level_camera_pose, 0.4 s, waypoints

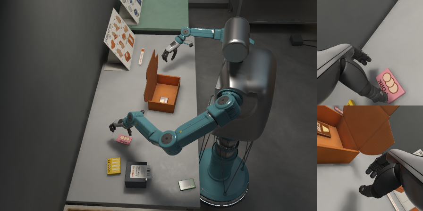R 49 1361 1602, -16 98 -8, -87 -18 -45, 32, tips 15 24 125, 21 71 125, 4 71 125. L -241 1401 1010, -2 100 0, 94 2 -34, 88, tips 15 5 124, 21 -98 126, 4 -99 125. Base. Camera 1485, -1 76 65, 100 2 0
R512840650484598492413482455032t500500500i500500500m500500500 L440850503498600500594502466088t500500500i500500500m500500500 B500500500

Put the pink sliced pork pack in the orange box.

Rt500501499i500501500 L441860503498600500594502466095t500508499i500492499m500492500
